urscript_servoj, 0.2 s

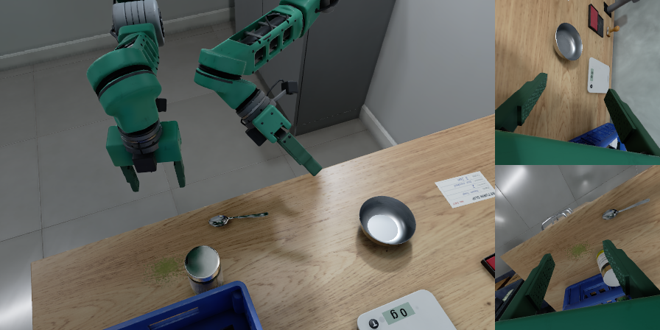R joints 0 -24 72 68 111 158 117, 433 -238 190, -1 0 -100, 10 100 0, 75. L joints -46 -29 85 41 86 120 100, 444 48 186, 54 59 -61, 77 -4 64, 90. Torso joints 326. Base. Camera 877 -154 781, -60 12 -79, 21 98 -1
servoj([0.0057, -0.4217, 1.2599, 1.1857, 1.9449, 2.7534, 2.0377]) # right
rq_move(71) # right
servoj([-0.8087, -0.5040, 1.4752, 0.7159, 1.5019, 2.0932, 1.7465]) # left
rq_move(34) # left
set_torso([0.326])
set_base([0.000, 0.000, 0.0000])

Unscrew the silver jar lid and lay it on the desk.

servoj([-0.0263, -0.2494, 1.1349, 1.1320, 1.9839, 2.7062, 2.1300]) # right
servoj([-0.8736, -0.5406, 1.4423, 0.7237, 1.4659, 1.9192, 1.6662]) # left
